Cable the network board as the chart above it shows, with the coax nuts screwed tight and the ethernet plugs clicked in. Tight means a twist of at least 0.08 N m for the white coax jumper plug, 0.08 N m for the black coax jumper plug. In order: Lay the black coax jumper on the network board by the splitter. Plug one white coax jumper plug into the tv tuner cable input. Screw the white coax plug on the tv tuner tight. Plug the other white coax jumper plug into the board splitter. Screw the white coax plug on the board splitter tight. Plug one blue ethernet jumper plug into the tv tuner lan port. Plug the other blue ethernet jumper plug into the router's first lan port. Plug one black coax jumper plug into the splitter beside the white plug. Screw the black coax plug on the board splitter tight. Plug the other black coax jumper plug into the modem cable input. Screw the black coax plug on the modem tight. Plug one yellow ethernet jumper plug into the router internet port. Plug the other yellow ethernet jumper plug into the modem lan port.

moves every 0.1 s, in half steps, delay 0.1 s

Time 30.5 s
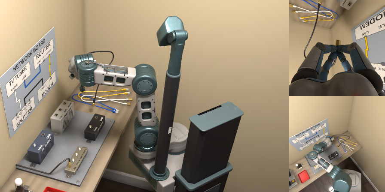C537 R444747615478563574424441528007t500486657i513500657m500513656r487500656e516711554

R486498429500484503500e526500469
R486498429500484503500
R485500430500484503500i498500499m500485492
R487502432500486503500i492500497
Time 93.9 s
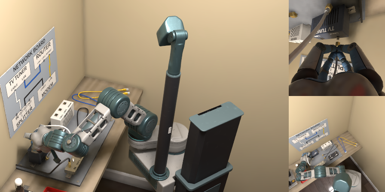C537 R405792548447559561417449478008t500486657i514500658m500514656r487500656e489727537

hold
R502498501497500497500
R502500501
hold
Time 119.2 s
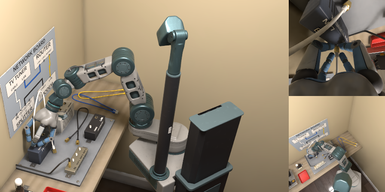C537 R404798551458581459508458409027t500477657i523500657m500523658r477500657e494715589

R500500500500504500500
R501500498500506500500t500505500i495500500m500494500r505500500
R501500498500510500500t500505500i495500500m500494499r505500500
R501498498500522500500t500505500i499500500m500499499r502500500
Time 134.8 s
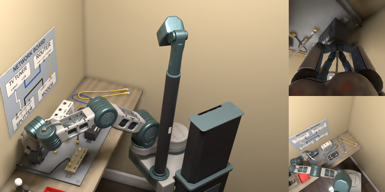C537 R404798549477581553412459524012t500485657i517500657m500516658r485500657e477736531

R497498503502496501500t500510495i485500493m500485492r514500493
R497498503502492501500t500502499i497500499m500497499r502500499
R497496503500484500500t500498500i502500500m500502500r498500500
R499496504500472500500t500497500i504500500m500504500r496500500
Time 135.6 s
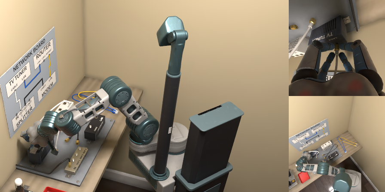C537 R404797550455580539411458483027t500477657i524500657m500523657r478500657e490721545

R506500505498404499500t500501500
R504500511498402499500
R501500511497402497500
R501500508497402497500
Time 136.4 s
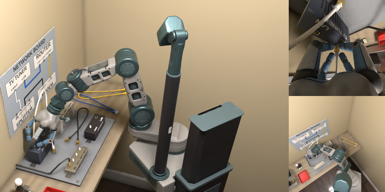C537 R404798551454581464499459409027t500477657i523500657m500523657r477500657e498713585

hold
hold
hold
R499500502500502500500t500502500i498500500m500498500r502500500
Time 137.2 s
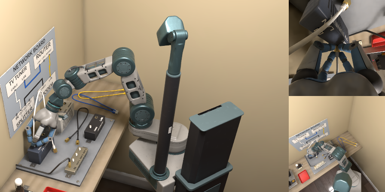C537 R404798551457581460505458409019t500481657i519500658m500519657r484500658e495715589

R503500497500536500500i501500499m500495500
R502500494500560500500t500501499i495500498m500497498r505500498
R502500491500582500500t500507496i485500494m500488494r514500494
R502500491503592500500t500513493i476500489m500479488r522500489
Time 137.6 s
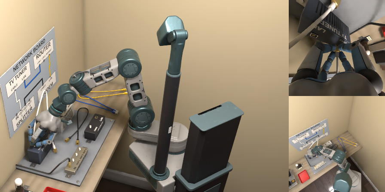C537 R404798551446581477474458413015t500483657i518500657m500517658r484500657e500713583

R499500492503594500500t500515492i474500486m500476486r525500486
R499500492500594500500
R496500492500594500500
R494500492502596501500
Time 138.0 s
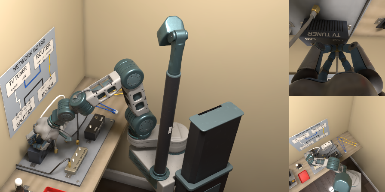C537 R404798550443581511430458443011t500485657i516500657m500515657r486500657e501713565

R492500494502594501500
R493500496502578501500
R494500498502560501500
R493498499502552501500
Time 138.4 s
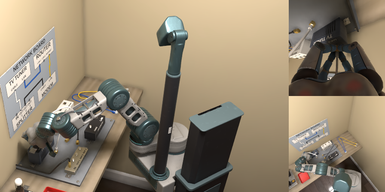C537 R404798549464581546409459501011t500485657i516500657m500515657r486500657e488722542

R494500501502544501500
R497502500500524503500
hold
R499500502500500500500t500513493i477500487m500480488r522500487
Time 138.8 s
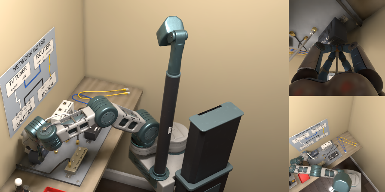C537 R404798549476581554412458523011t500485656i516500657m500515657r486500657e478735531

Rt500510495i480500490m500484491r518500490
hold
Rt500509495i482500491m500485492r516500491
R499500502500498500500t500504498i492500496m500494497r507500497
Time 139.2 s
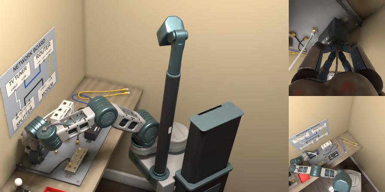C537 R404798549476581554412458523011t500485657i517500658m500515657r486500657e478735531

R499500502500494500500t500499500i501500500m500501500r499500500
R500498503500484500500t500497500i503500500m500503500r497500500
R500498503500474500500t500496500i504500500m500504500r496500500
R501496506500454500500t500494500i505500499m500506500r492500499
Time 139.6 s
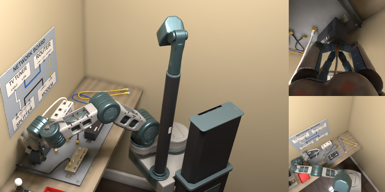C537 R404798549472581552411458516016t500482657i519500658m500517657r483500658e480732533

R503494505500434500500t500494500r494500500
R508494506498420499500e580430595
R508498506498410499500t500499500i501500500e576444605
R508500506498404499500t500501500e567460613
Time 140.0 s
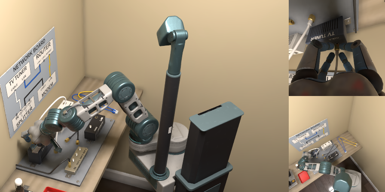C537 R404797550450580533414459471028t500476657i523500657m500522657r477500657e493718549

R505500509498402499500
R502498510498402499500
R498498509498402499500
R498500509498402499500
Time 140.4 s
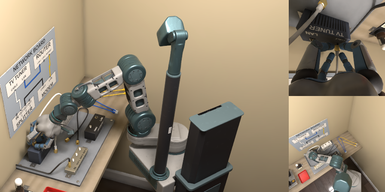C537 R404797550441581498446459426027t500477657i523500657m500523657r477500657e503712571

R495504509498402499500
R495504509497420500500
R496502507497456500500
hold
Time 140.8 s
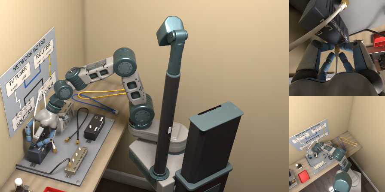C537 R404798551457581461506459409027t500477657i523500657m500523657r477500657e496714588

hold
hold
Ri499500500m500499500r501500500
R500500500500502500500t500510500i490500500m500495500r505500500
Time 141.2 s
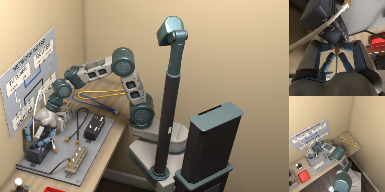C537 R404798551458581459508458409027t500477657i523500657m500523657r477500657e494715589

R500500500500504500500i495500500
R500500500500506500500t500504500i495500500m500495500r505500500
R501500498500510500500t500499500i500500499m500495500r505500500
R501500496500520500500t500503498i495500498m500496498r503500498
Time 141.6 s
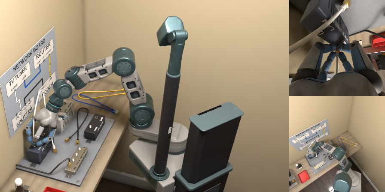C537 R404798551456581461505458409017t500483658i518500658m500518658r482500658e495715589

R503500497500536500500t500510496i487500494m500488494r511500494
R502500494500560500500t500515493i480500489m500482489r517500489
R502500491500582500500t500516492i477500487m500478487r520500488
R502500491500592500500m500478487r520500488
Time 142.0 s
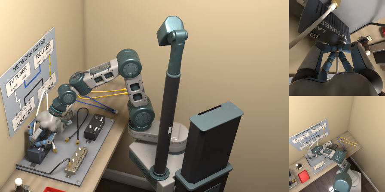C537 R404798551448581473481458411013t500485657i517500657m500517657r485500656e500713583

R501500490500594500500i477500486
R498500490501594498500
R496500492503594500500
R494498492502594501500
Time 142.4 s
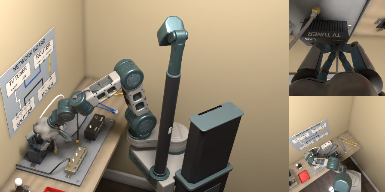C537 R404798550443581512429459443012t500485657i516500657m500516657r486500655e501713564

R492498494500592503500
R494498495500578503500
R493498496502562501500
R491498498502552501500
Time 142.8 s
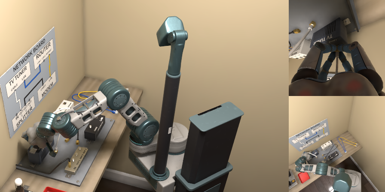C537 R404798549464581546409459501012t500485657i516500657m500516656r486500655e488722543

R494500498500542503500
R497500500500524503500
hold
Ri479500488m500481489r517500490
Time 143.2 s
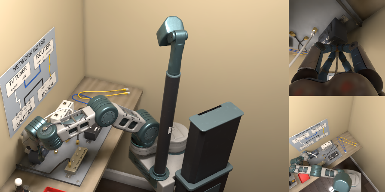C537 R404798549476581553412458524012t500485657i516500657m500516656r486500655e478735532

Rt500513493i481500489m500483490r515500491
Rt500512494i482500490m500485491r514500492
R499500502500498500500t500505497i492500496m500493496r506500497
R499498502500494500500t500499500i501500500m500501500r499500500
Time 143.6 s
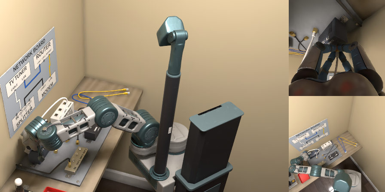C537 R404798549476581554412458523012t500485657i516500657m500516656r486500655e478735531

R499498502500486500500t500497500i503500500m500502500r498500500
R500496503500476500500t500496500i504500500m500504500r496500500
R501494506500456500500t500497500i504500500m500504500r496500500
R503494505500434500500i502500500r497500500
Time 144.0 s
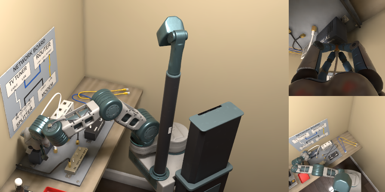C537 R403798549469581550410458511019t500480657i520500657m500519656r483500656e482730535

R508496506498420499500r499500500
R508498506498412499500e576442602
R505500507498406499500t500499500
R505500507498402499500
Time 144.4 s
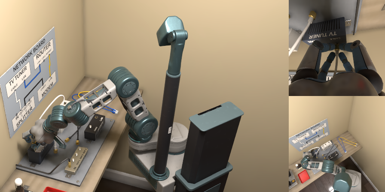C537 R404797550446580524419458458023t500479657i522500657m500521657r481500656e496716554

R502500510498402499500r499500500
R500498513498402499500t500499500i501500500m500501501r498500501
R498500512498402499500r497500501
R495504509498402499500t500499500m500502500
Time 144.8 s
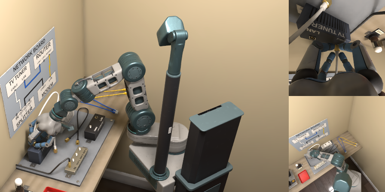C537 R404797550444581484466459416025t500478657i522500657m500522657r480500656e503712576

R495506509498416499500m500501500r498500501
R496502507497452500500
hold
Rr499500500
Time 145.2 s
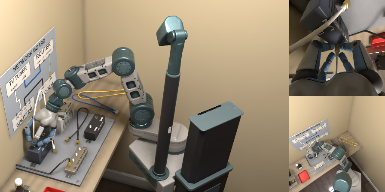C537 R404798551458581459508458409026t500477657i523500657m500523657r478500657e495715589

hold
hold
hold
R500500500t500505500i496500500m500496500r504500500
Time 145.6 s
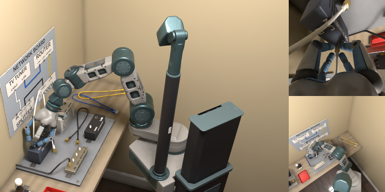C537 R404798551458581459508458410026t500477657i523500657m500523657r477500657e494715589

R500500500500504500500r509500500
R500500500500506500500t500505500i496500500m500496500r504500500
R501500498500510500500t500505500i495500500m500495500r505500500
R503500497500522500500t500505500r504500500
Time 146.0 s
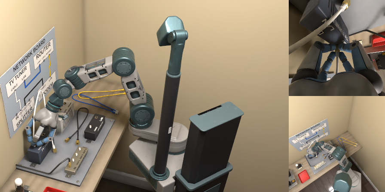C537 R404798551456581460505458409018t500482658i519500657m500519657r483500657e495715589

R503500497500536500500t500503499i496500499m500496499r504500499
R504500493501558498500t500510495i486500493m500486493r514500493
R502502491501580498500t500516491i477500487m500477487r522500487
R502500488502592501500t500517491i475500486m500475486r524500486
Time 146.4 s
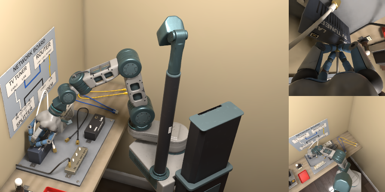C537 R404798551446581477474458413014t500484658i517500658m500517657r485500657e500713584

R501500490502596501500i475500486
R498500490500596500500m500476486r523500486
R495500491500594500500
R492500491502594501500
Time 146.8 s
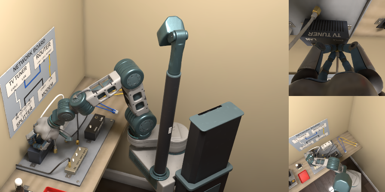C537 R404798550444581516425459449012t500485657i517500657m500516657r486500657e501713565

R491500492502592501500
R492500494502578501500
R493500496500562503500
R491498498502554504500
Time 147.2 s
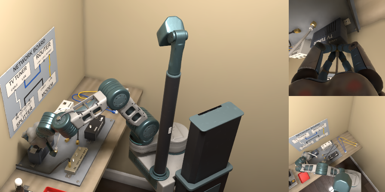C537 R404798549464581546409459501012t500485657i517500657m500516657r486500657e488722543

R493500499502544501500
R496500499502524501500
hold
hold
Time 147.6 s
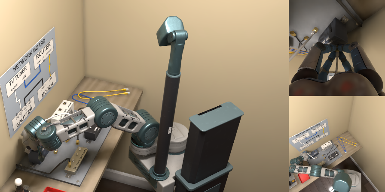C537 R404798549477581554412459524012t500485657i517500657m500516657r486500657e478736531

hold
R496500502499496502500t500509495i486500493m500487493r513500493
R497500503499492502500t500501499i499500499m500499499r501500499
R497498503502482501500t500498500i502500500m500502500r498500500
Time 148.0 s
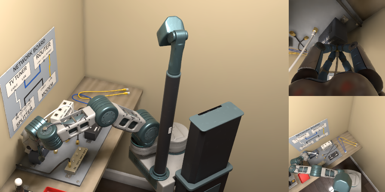C537 R404798549476581553412459523012t500485657i517500658m500516657r486500657e478735532

R497496503502472501500t500496500i504500500m500504500r496500500
R501494506500450500500t500494500i506500500m500507500r493500500
R504494508498430499500t500495499m500505500r493500500
R506496508498416499500t500496499i502500500e577432598
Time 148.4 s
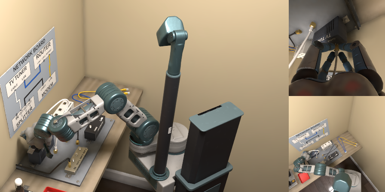C537 R403797549464580548409458502022t500479658i521500658m500520657r482500657e486725540

R506500505498408499500t500499500
R506500505498404499500
R505500509498402499500
R502500510497402497500t500501500
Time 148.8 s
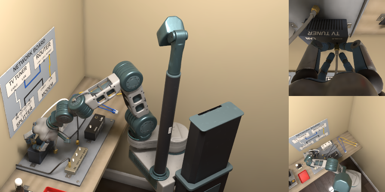C537 R404797550442581512431459441028t500476657i523500658m500523657r477500657e500713561

R499500510497402497500
R497500510497402500500
R495504509497402500500
R496504507497426500500
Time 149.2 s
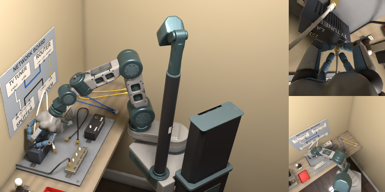C537 R404798551449581471485459410027t500477657i523500658m500523657r477500657e501712582

R498502506497464500500
R502500501500488500500
hold
hold
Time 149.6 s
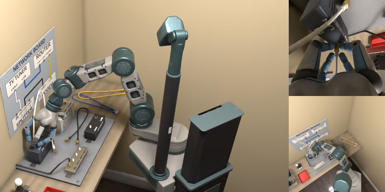C537 R404798551458581459508459409027t500477657i523500658m500523657r477500657e494715589

Rt500501500i498500500m500499500
R500500500500502500500t500505500i494500500m500496500r510500500
R500500500500504500500
R501500498500508500500t500505500i494500500m500496500r504500500
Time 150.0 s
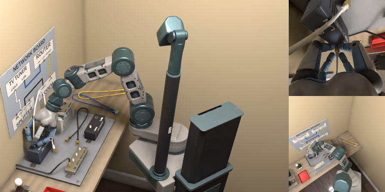C537 R404798551458581460507459409022t500480657i520500658m500521657r481500657e494715589

R501500498500512500500t500505500i499500499m500496500r501500500
R500500497500520500500t500505500m500496500
R501500496500534500500t500501500i497500499m500499500
R502500494500560500500t500505497i488500496m500492496r510500496
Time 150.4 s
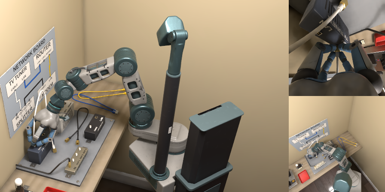C537 R404798551453581465496459409014t500485658i519500658m500518658r483500658e497714588

R502500491500582500500t500506496i486500495m500490495r511500495
R501500490500592500500t500507497i486500494m500489495r511500495
R499500489502594501500t500507497i485500493m500488494r512500494
R496500489502596501500i484500493m500487494r513500494
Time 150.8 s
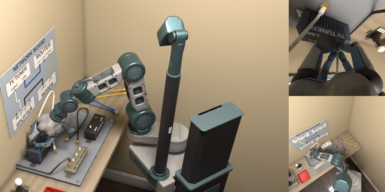C537 R405798550442581496447458426012t500486657i518500658m500517657r485500657e503712575

R492500491502596501500t500508496i483500492m500486493r514500493
R491498492502596501500i482500491m500485492r515500492
R490498494502592501500t500509495i481500490m500485492r516500491
R491500495502578504500t500510494i480500489m500484491r517500490
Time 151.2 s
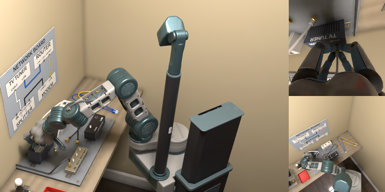C537 R405798550451582530414460470011t500486657i517500658m500516657r485500657e495716553

R491498498502562504500t500511494i479500489m500483491r518500490
R490498499502554504500t500512494i478500488m500482490r519500489
R492500501500544503500t500512493i476500487m500481489r520500488
R496500502500524503500t500513493i475500486m500480488r521500487
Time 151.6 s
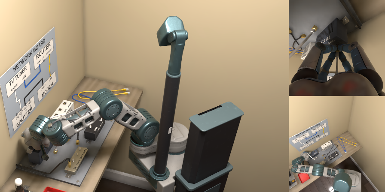C537 R404798549473581552411459518011t500486656i517500658m500516657r485500657e482729536

Rt500514492i475500485m500479487r522500486
hold
hold
R497498503502498501500t500512494i477500488m500481490r520500489
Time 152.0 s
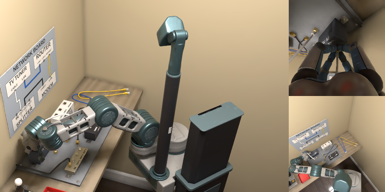C537 R404798549476581553412459524010t500487656i517500658m500516657r486500657e478735532

R496498505502492501500t500505498i490500496m500492496r508500496
R496496505500482500500t500499500i501500500m500501500r499500500
R498496506500472500500t500497500i503500500m500503500r497500500
R499494507500450500500t500496499i504500499m500505499r496500499
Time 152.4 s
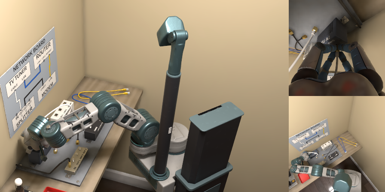C537 R404798549471581551410459515014t500484657i519500659m500517657r484500657e480731534

R502494507500430500500t500494500i505500499m500506500r493500500
R505494509499416502500t500495500e580430598
R505498509497408500500t500495501i502500500
R506502508498404499500t500498500
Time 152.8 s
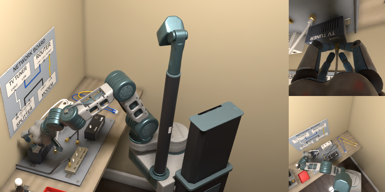C537 R404797550449580531415458468026t500478657i523500658m500522657r478500657e493717550

R505500509498402499500
R504500508498402499500t500501500
R501500508498402499500
R498502509498400499500
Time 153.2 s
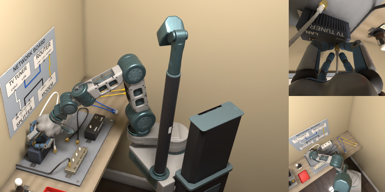C537 R404797550442581491455459421028t500476657i523500658m500523657r477500657e503712573

R495504509498400499500
R498504509497426500500
R499502507497464500500
hold
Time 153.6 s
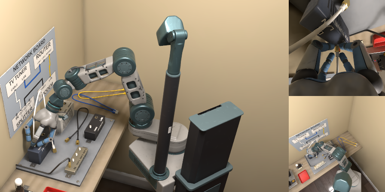C537 R404798551457581460506459409027t500477657i523500658m500523657r477500657e496714588

hold
hold
R500500500500502500500t500503500i496500500m500497500r503500500
R501500498500504500500t500505500i495500500m500490500r510500500
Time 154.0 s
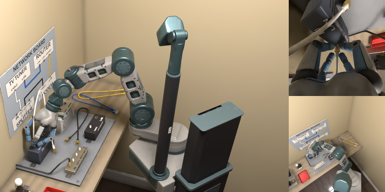C537 R404798551458581459508458409027t500477657i523500658m500523657r477500657e494715589

R501500498500506500500t500505500i495500500r505500500
R501500498500510500500t500505500i494500500m500496500r505500500
R501500498500522500500t500505500i494500500m500501500r504500500
R501500498500536500500t500503498i494500497m500494497r506500497
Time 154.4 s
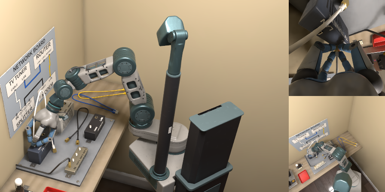C537 R404798551455581462502458409015t500482658i518500658m500517658r483500657e496714588

R502500494500560500500t500510495i485500492m500483492r515500493
R502500491500580500500t500515492i476500486m500474487r523500487
R502500491500592500500t500516491i475500485m500474485r524500486
R499500492500594500500i475500485
